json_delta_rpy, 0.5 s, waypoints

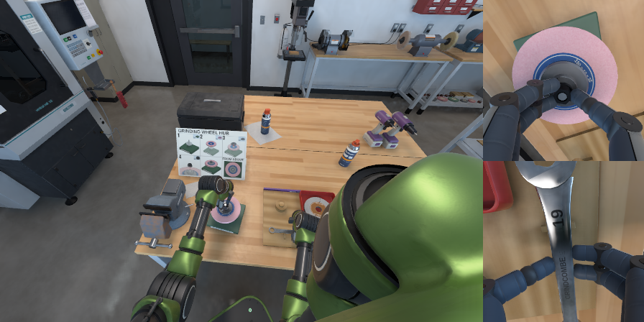R 271 -423 961, -6 3 -100, -82 56 7, 16, tips 0 -17 129, 12 16 130, -12 16 130. L 528 -187 1042, -2 5 -100, 40 -92 -5, 13, tips 0 17 145, 12 -13 146, -12 -14 146. Base. Camera 102 -41 1836, 59 -33 -74, -49 -87 0

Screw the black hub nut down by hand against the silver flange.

{"right": {"position": {"x": 0.0, "y": 0.2, "z": 0.6}, "grip": 0.01, "thumb": {"thumb_x": 0.0, "thumb_y": 4.0, "thumb_z": -1.0}, "index": {"index_x": 0.0, "index_y": -5.0, "index_z": -2.0}, "middle": {"middle_x": 0.0, "middle_y": -2.9, "middle_z": -1.4}}, "left": {"position": {"x": -1.9, "y": -0.7, "z": -0.7}, "rotation": {"roll": -0.4, "pitch": 0.0, "yaw": -69.9}, "grip": 0.00, "thumb": {"thumb_x": 0.0, "thumb_y": -9.0, "thumb_z": -3.0}, "index": {"index_x": 0.0, "index_y": 4.1, "index_z": -1.7}, "middle": {"middle_x": 0.0, "middle_y": 5.5, "middle_z": -2.2}}}
